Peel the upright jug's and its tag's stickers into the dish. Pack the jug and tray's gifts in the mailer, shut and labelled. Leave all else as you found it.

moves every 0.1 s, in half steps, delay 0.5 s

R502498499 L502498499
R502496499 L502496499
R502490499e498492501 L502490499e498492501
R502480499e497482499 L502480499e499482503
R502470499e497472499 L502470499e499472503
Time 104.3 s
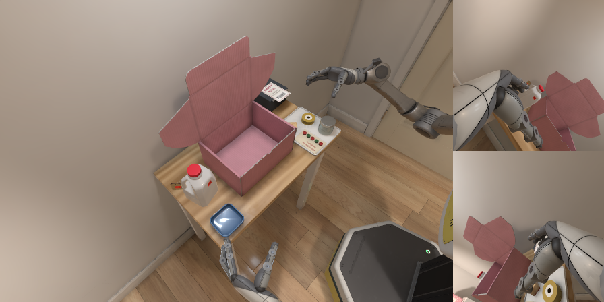C554 R580675451425510435434497575104t509490633i525612635m507613635r489613631e699720433 L502668297511506599599487490104t509510633i525388635m507387635r489387631e584716208

R502464499e497464499 L502464499e500464500
R502458499e498458501 L502456499e498458501
R502450499e499452503 L502448499e496454501
R502442499e498448507 L502440499e492450500
R502446499e497452505 L502446499e496452499
R502454499e498456501 L502454499e498456501
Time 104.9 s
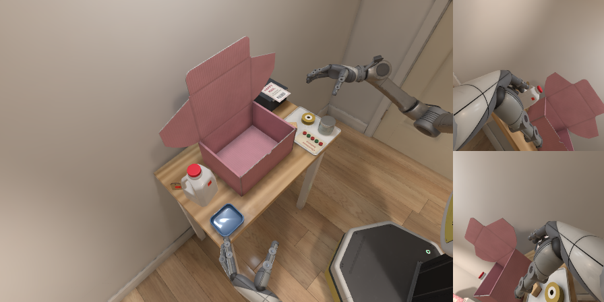C554 R580671451425510435434497575104t509490633i525612635m507613635r489613631e698715433 L502664297511506599599487490104t509510633i525388635m507387635r489387631e584710208

R502454499e498456501 L502456499e498456501
R502454499e497456499 L502454499e499456503
R504452499e498454501 L504452499e498454501
R504456499e497456499 L504454499e499456503
R502454499e498456501 L502454499e498456501
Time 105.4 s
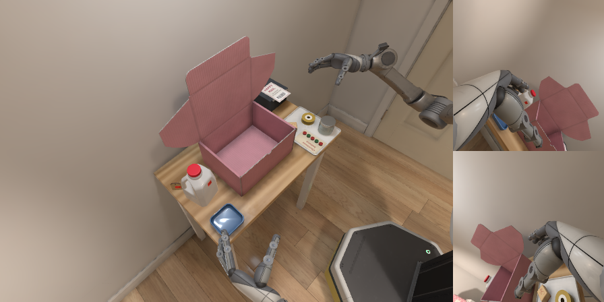C554 R580658451425510435434497575104t509490633i525612635m507613635r489613631e698703434 L502651297511506599599487490104t509510633i525388635m507387635r489387631e584698208

R502456499e497458499 L502456499e499456503
R502454499e498456501 L502454499e498456501
R502456499e498456501 L502454499e499458503
R502456499e497458499 L502456499e499458503
R502454499e497456499 L502456499e498456501
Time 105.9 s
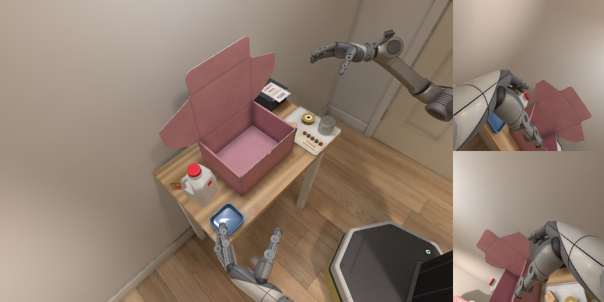C554 R580646451425510435434497575104t509490633i525612635m507613635r489613631e698691434 L502639297511506599599487490104t509510633i525388635m507387635r489387631e584686208

R502452499e498456501 L502452499e498454501
R502454499e498456501 L504454499e498456501
R504456499e498458501 L504454499e499458503
R504456499e498458501 L502456499e499458503
R502454499e498456501 L502454499e496456501
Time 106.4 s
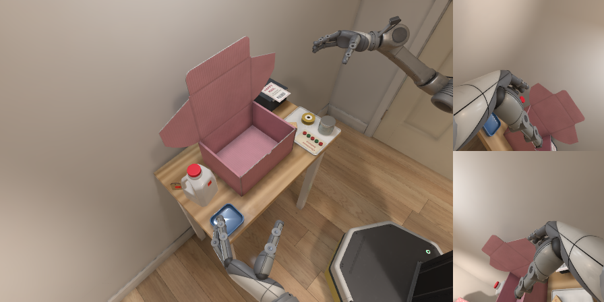C554 R580635451425510435434497575104t509490633i525612635m507613635r489613631e698680434 L502628297511506599599487490104t509510633i525388635m507387635r489387631e584675208

R502456499e498456501 L502456499e498456501
R502456499e498456501 L502454499e498456501
R502456499e497458499 L502456499e499458503
R502454499e496456499 L504454499e499458503
R502456499e497458499 L504456499e499458503
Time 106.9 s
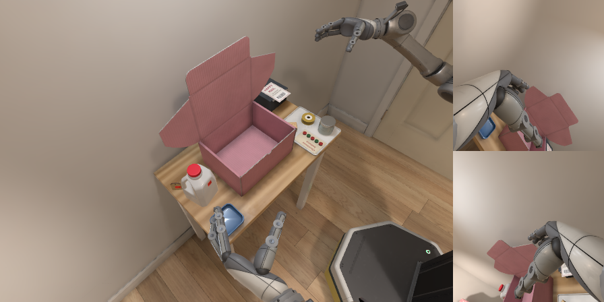C554 R580624451425510435434497575104t509490633i525612635m507613635r489613631e698668434 L502617297511506599599487490104t509510633i525388635m507387635r489387631e584664208

R504456499e497458499 L502456499e498456501
R504460499e499460498 L502460499e501458502
R502466499e498462494 L502466499e503462503
R502476499e498472494 L504474499e503472503
R502484499e497484497 L502484499e501484502
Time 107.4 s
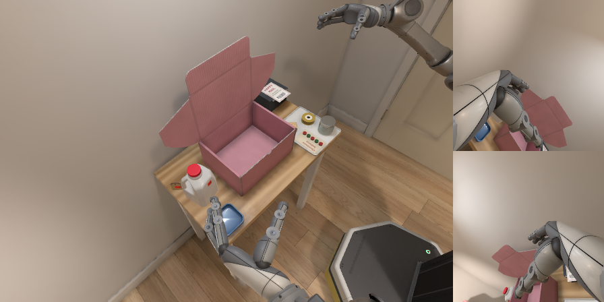C554 R580612451425510435434497575104t509490633i525612635m507613635r489613631e698657434 L502606297511506599599487490104t509510633i525388635m507387635r489387631e584653208

hold
hold
hold
hold
hold
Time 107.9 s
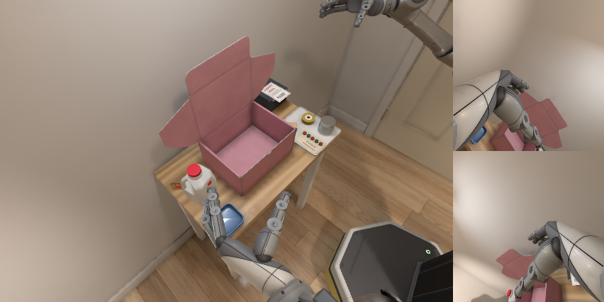C554 R580605451425510435434497575104t509490633i525612635m507613635r489613631e699649433 L502597297511506599599487490104t509510633i525388635m507387635r489387631e585644208

B502504498
B506512495
B512523490
L494502494 B517533485
B522543480
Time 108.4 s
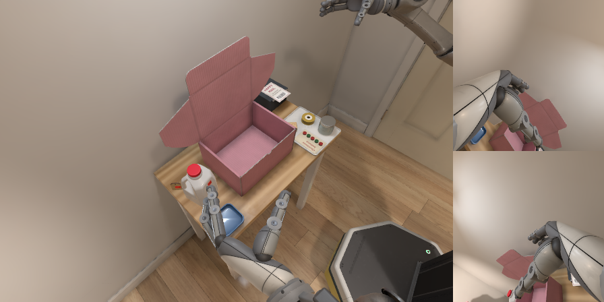C554 R580604451425510435434497575104t509490633i525612635m507613635r489613631e698649433 L502597297511506599599487490104t509510633i525388635m507387635r489387631e585644208

B526551477
B529556475
B531559473
B532561472
B532560472
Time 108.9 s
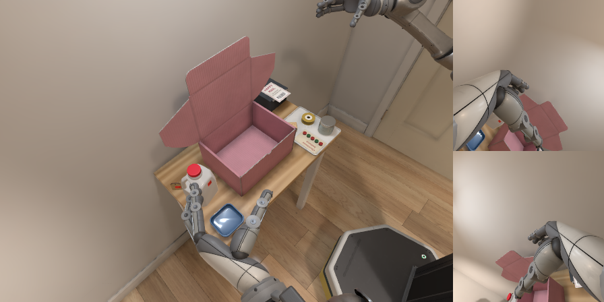C554 R573604449422510438438497578104t509490633i525612635m507613635r489613631e691649425 L489597298515506599598487486104t509510633i525388635m507387635r489387631e568644205

B531557474
B528552476
B523546480
B519537483
B514527488
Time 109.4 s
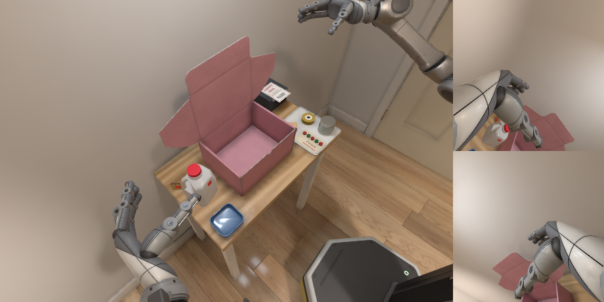C554 R556604442416510446445497584104t509490633i525612635m507613635r489613631e672649407 L458597300525506597596487476104t509510633i525388635m507387635r489387631e528644200

B508516493
hold
hold
hold
hold
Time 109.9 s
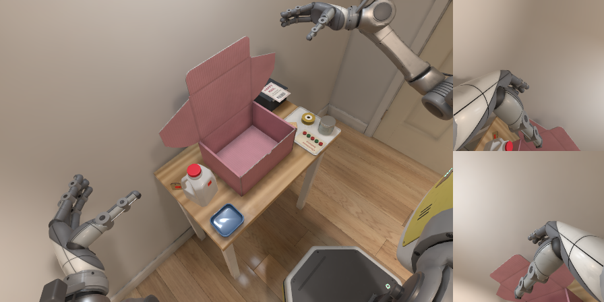C554 R543604438413510452451497587104t509490633i525612635m507613635r489613631e657649396 L436597303531506595594487470104t509510633i525388635m507387635r489387631e499644199

hold
hold
hold
hold
hold
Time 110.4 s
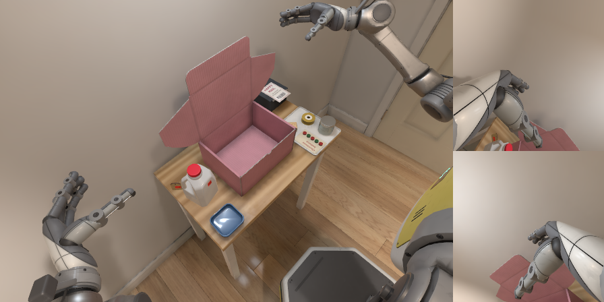C554 R544604438413510452452497587104t509490633i525612635m507613635r489613631e656649395 L436597304532506595594487469104t509510633i525388635m507387635r489387631e497644199

hold
E499501
E486510
E459529
E428551
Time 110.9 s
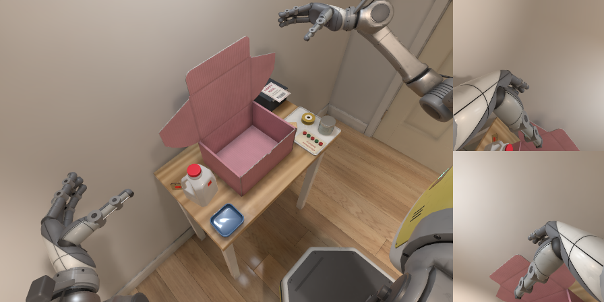C554 R543604438413510452452497587104t509490633i525612635m507613635r489613631e656649395 L435597304532506595594487469104t509510633i525388635m507387635r489387631e497644199

E409565
E411563
E436545
hold
hold
hold
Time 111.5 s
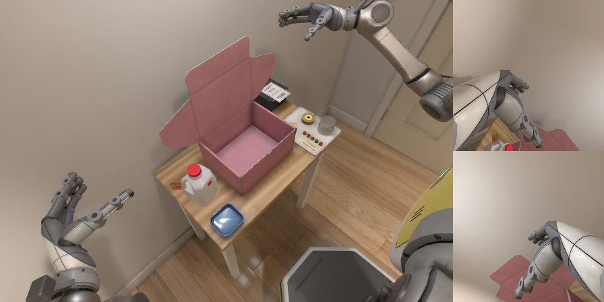C554 R543604438413510452452497587104t509490633i525612635m507613635r489613631e655649395 L435597304532506595594487469104t509510633i525388635m507387635r489387631e497644199

hold
hold
hold
hold
hold
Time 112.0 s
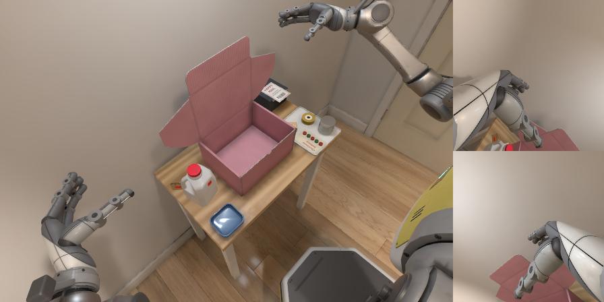C554 R543604438413510452452497587104t509490633i525612635m507613635r489613631e656649395 L435597304532506595594487469104t509510633i525388635m507387635r489387631e497644199

Lr499517501
Lr499546491
Li501500500r500567460
Lr501551443
Lr502523451
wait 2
Lr500500498
Ri499500500m500496500
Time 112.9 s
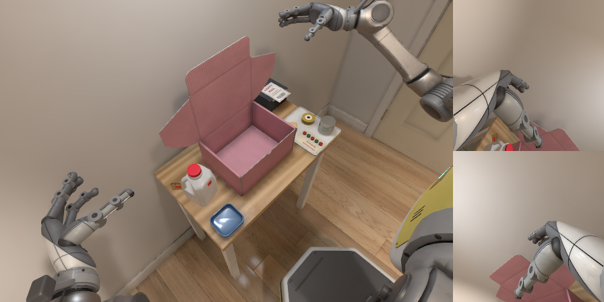C554 R543604438413510452452497587104t509490633i525612635m507613635r489613631e656649395 L435597304532506595594487469104t509510633i525388635m507387635r488447609e497644199

Ri497500500m499475496r499483501
Ri494500500m499446477r499454491
Ri493500499m500443458r500434460
Rm501463453r501450443
Rm501486471r502477451
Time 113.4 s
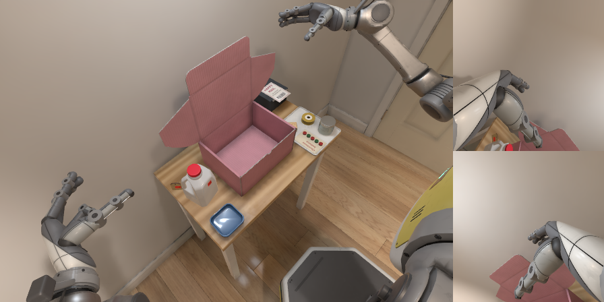C554 R543604438413510452452497587104t509490633i525612635m507612635r489613631e656649395 L435597304532506595594487469104t509510633i526388635m507387635r489457572e497644199

Rm501496488
Rm500499494
Rr500500498
hold
R502498497497500500500
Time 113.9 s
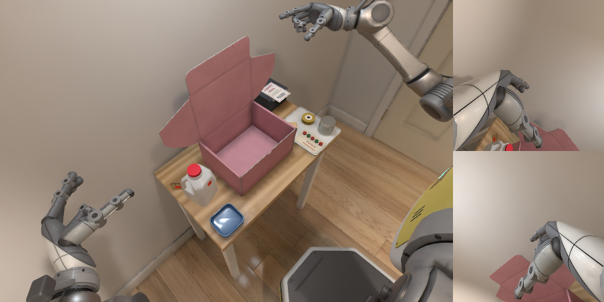C554 R543604438413510452452497587074t509490633i517612634m506548587r489544579e656649395 L435597304532506595594487469104t509510633i526388635m507387635r489457572e497644199

R501498491490500503500
R500498486482498505500e505502496
R500498478471496507500e509502494
R501498474463496508500e513502492
R502500470454496510500e515506489
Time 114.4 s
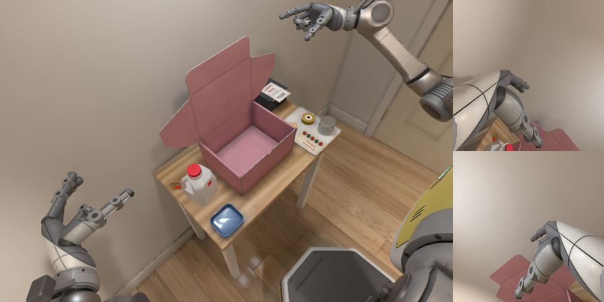C554 R543604438413510452452498587074t509490633i517612634m507547581r489543572e656649395 L435597304532506595594487469104t509510633i526388635m507387635r489457572e497644199

R502500465446494511500e518506485
R503502461435492513500e520506485
R504504459426490512500e523506482
R505508457417490510500e525508478
R507512456409488512500e527508475
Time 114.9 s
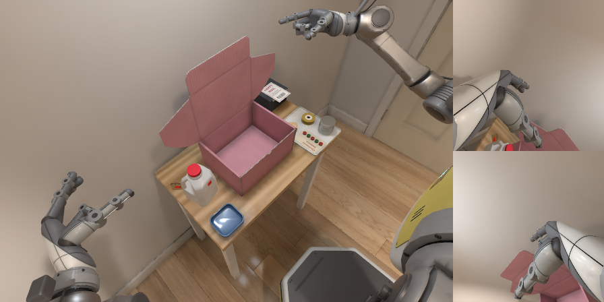C554 R543603433414491450449518584074t509490633i517612634m506547581r489543572e659650393 L435597304532506595594487469104t509510633i526388635m507387635r489457572e497644199

R507516456402488512500e530508475
R508522457394486509500
R511530456389486505500
R512536455384484505500
R512542455380484504500
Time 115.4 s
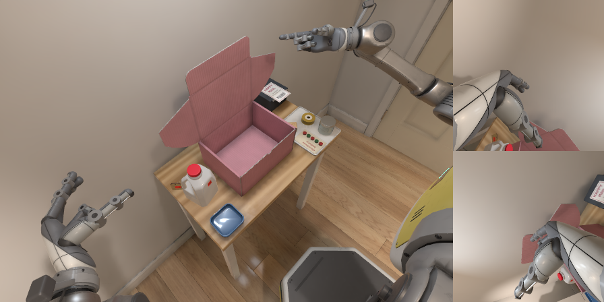C554 R544603423420451464439561551074t509490633i517612634m506547581r489543572e666651388 L435597304532506595594487469104t509510633i526388635m507387635r489457572e497644199

R512548452377484502500
R513552446375484498500
R514556442373484497500e536498469
R516556438373484497500e532502464
R517556434376486496500e532500464
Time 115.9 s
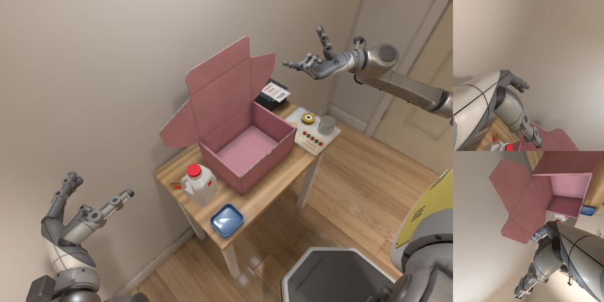C554 R546611414425436516434569471074t509490633i517612634m506547581r489543572e675653380 L435597304532506595594487469104t509510633i526388635m507387635r489457572e497644199

R518552432380488494500e533494470
R519548431383488494500e531494470
R519542431387490494500e529494472
R520536433394492494500e528494473
R520530436404494494500e526492477
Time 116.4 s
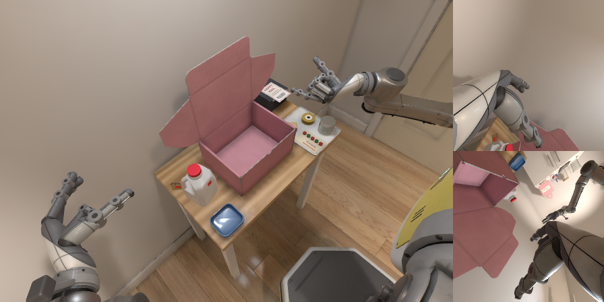C554 R549627401419484556443501418074t509490633i517612634m506547581r489543572e685652372 L435597304532506595594487469104t509510633i526388635m507387635r489457572e497644199

R520522441413494493500e522492479
R518518447421494494500e520492482
R515514454430496495500
R513510460442498496500
R512506469455498495500
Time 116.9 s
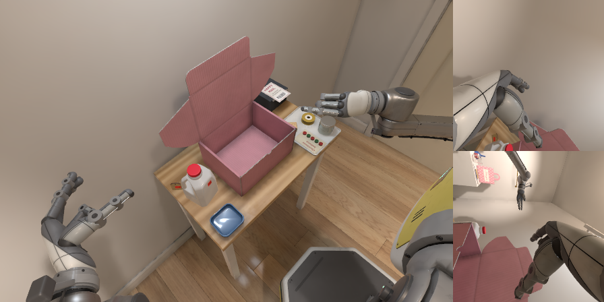C554 R553640383416539537446433449074t509490633i517612634m506547581r489543572e692650364 L435597304532506595594487469104t509510633i526388635m507387635r489457572e497644199

R510504478468498497500
R508502486480500498500
hold
R504500498497500500500
R503498500
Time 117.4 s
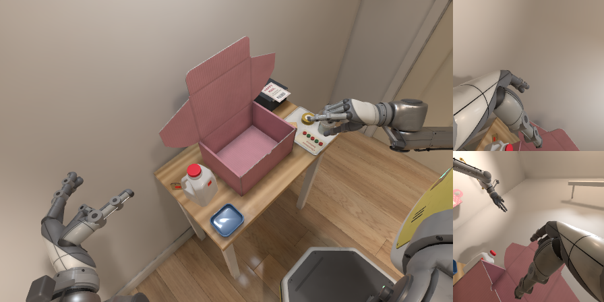C554 R557645370417556506444418493074t509490633i517612634m506547581r489543572e697648360 L435597304532506595594487469104t509510633i526388635m507387635r489457572e497644200

hold
hold
hold
hold
R504498498
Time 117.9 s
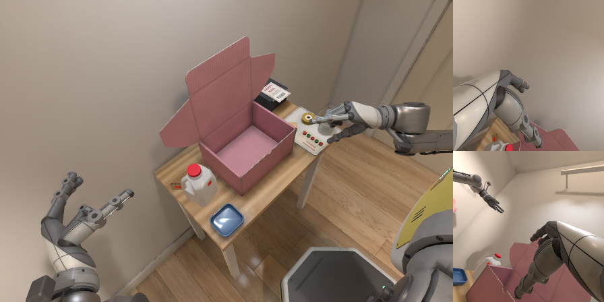C554 R558645368418557500443418501074t509490633i517612634m506547581r489543572e698648359 L435597304532506595594487469104t509510633i526388635m507387635r489457572e497644200

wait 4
R474518474t500504501i499493502 L514510512487502508500t501496501i500502501m500502500
R446538448t501507501i499489502 L524522524472506515500t501493501i500506501m500505500
R432546433t502510500i500487501 L530530531466506518500t502490501i500509501m500508500
R432546430t502510500i500488500e431558466 L530530531466506518500t502490500i500509500m500510500
R433546431t502510500i500490500e430552461 L533530530467508519500t502491500i500503498m500511500
R433548431t502510500i500490500e430548451 L533528533467508519500t502491500m500511500
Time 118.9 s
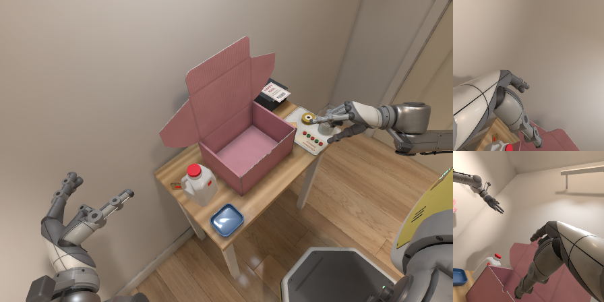C554 R557645368418557501443418500074t509490633i517612634m507547581r489543572e696650358 L435597304532507595594487469104t509510633i526388635m507387635r489457572e496643199

R432548433t502511500i500490500e429544441 L533530533466508518500t501496500i500502499m500510500
R432548433t502511500i500489500e429540434 L533530533466506518500t501496500i500506500m500505500
R434548434t502511500i500489500e431534425 L533530533466506518500t501497500i500504500m500503500
R437544436t502510500i500489500e435524425 L533530533466506518500i500503500
R463526459t501508500i500489500e459512454 L533530533466508518500i500503500
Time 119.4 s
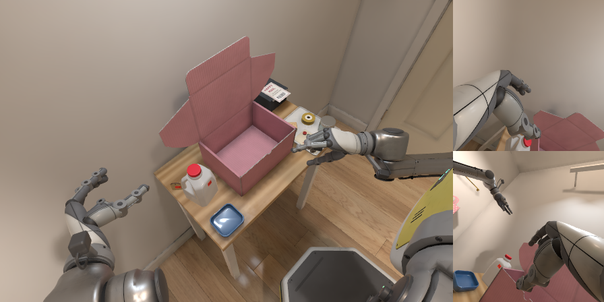C554 R540657351418557501443418501050t511504634i516594636m506547581r489543572e678665346 L442607312534539586594493467079t511496634i526400636m506401635r489457572e489636198

R489510485t501507500i500494500e485504487 L532530535467508519500i500504500
R503502500t501508500i500494499e499502504 L535530537467508519500t500501500i500499500
Rt500502500i500498499e500500507 L535530537466508518500t500492500i500502500m500505500r500500499
Rt501512497i502483495m500500498r500500498 L535532534466506518500t500499500i500501500m500501500r500499500
Rt500499500i499500500m500499500r500500499 L533532533466506518500t500495500m500502500
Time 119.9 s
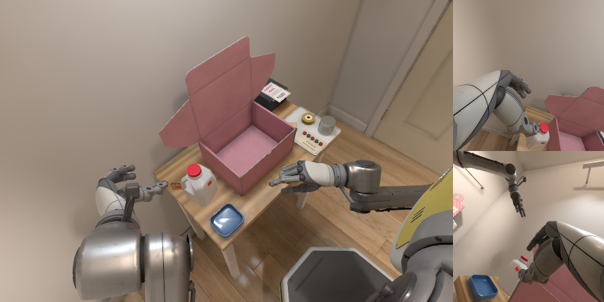C554 R522669334418557501443418500025t514521634i516577636m507547581r489543572e662672328 L450617319530567568593496463067t512490634i525405636m506408635r489457572e479627202

Rt500502501i499501501r500500501 L533532533467508519500t499504500i500501500m500498500
Rt500499502m500500501r500500501 L534532536467508519500
Rt502520494i503482494m500500498r500500499 L534532536466508518500r500501500
Rt500501500i500501500m500501500r500500499 L532532537466506518500
Rt500498500r500500501 L528534537466506518500
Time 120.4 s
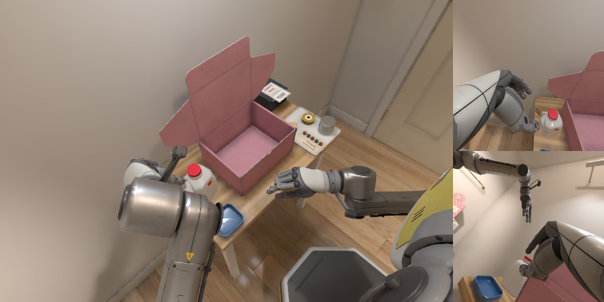C554 R522670334418557501443418500008t515531633i518564633m507547580r489543571e662673328 L457626327520588543591499458061t513486634i525408636m506411635r489456571e467620216

Rt498491503m500500501r500500501 L521538539469508517500
L510548548478506511500
L498560559489502505500
L485570567
L476570566
